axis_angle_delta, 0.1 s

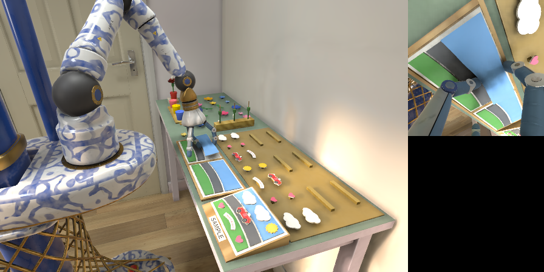R 404 154 16, 12 -16 -98, 47 -86 20, 99, tips 0 2 141, 51 29 147, -97 56 127. Base. Camera 191 -660 470, 25 86 -44, 96 -29 -3

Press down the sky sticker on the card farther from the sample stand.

position: 0.0 0.0 -0.1; rotation: 0.69 -0.59 -0.42 0.1; gripper: 9.9; thumb: 0.0 0.0 0.0; index: -0.1 0.0 0.0; middle: 0.0 0.0 0.0
base: 0.0 0.0 0.0
